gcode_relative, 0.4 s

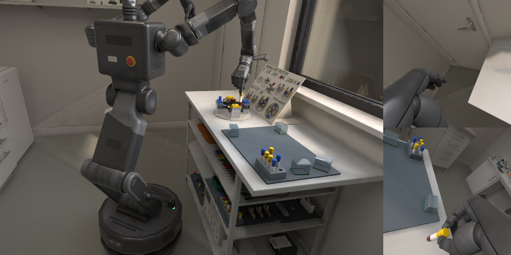R 236 -494 1018, -1 -1 -100, -100 6 1, 4, tips 15 33 124, 16 59 126, 7 45 62, -10 43 56, -22 41 51. L 500 -70 1338, 0 0 -100, -100 0 0, 96, tips 15 12 123, 21 -106 124, 4 -106 125, -13 -107 122, -28 -104 102. Base. Camera -1015 -754 1367, 84 36 -41, 41 -91 4

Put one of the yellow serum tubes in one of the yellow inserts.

T1 G91 G1 X56.2 Y36.2 Z-11.2 A0.1 B0.2 C1.3 S0.0
T2 G91 G1 X0.4 Y0.1 Z-0.2
